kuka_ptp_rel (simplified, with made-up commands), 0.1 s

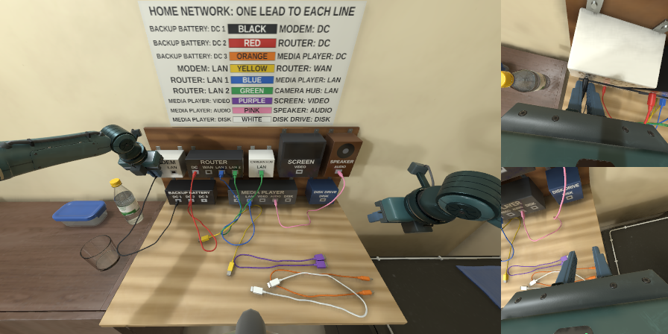R joints 39 84 -42 130 63 -70 47, 424 -343 217, 50 0 -87, 0 -100 0, 30. L joints 101 50 -113 78 85 -53 33, 634 346 208, 47 0 -88, 1 -100 1, 10. Torso joints 492. Base. Head 0 34. Camera 118 0 588, 83 0 -56, 0 -100 0

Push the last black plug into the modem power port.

R: GRIP(31.6)
L: GRIP(21.9)
